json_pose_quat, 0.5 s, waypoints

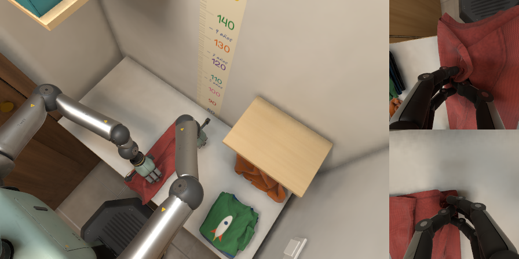R 685 -78 30, 19 -4 -98, 0 -100 4, 0, tips 0 -6 144, 23 -5 144, 0 11 148, -23 -5 143. L 423 -35 40, -2 -44 -90, 15 89 -44, 0, tips 0 3 141, 23 0 143, 0 -13 148, -23 0 143. Base. Camera 372 -292 1176, 28 21 -94, 62 -78 1
{"right": {"position": [0.685, -0.078, 0.030], "rotation": [0.018, 0.995, 0.001, 0.094], "gripper": 0.000, "thumb": [0.000, -0.006, 0.144], "index": [0.023, -0.005, 0.144], "middle": [0.000, 0.011, 0.148], "ring": [-0.023, -0.005, 0.143]}, "left": {"position": [0.423, -0.035, 0.040], "rotation": [0.007, 0.076, 0.971, -0.227], "gripper": 0.000, "thumb": [0.000, 0.003, 0.141], "index": [0.023, 0.000, 0.143], "middle": [0.000, -0.013, 0.148], "ring": [-0.023, 0.000, 0.143]}, "base": [0.000, 0.000, 0.000]}

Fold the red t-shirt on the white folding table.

{"right": {"position": [0.685, -0.081, 0.030], "rotation": [0.022, 0.995, 0.001, 0.093], "thumb": [0.000, 0.006, 0.139], "middle": [0.000, -0.002, 0.144], "ring": [-0.023, -0.006, 0.143]}, "left": {"position": [0.422, -0.038, 0.038], "rotation": [0.010, 0.073, 0.971, -0.229], "thumb": [0.000, -0.006, 0.137], "middle": [0.000, 0.001, 0.143]}}
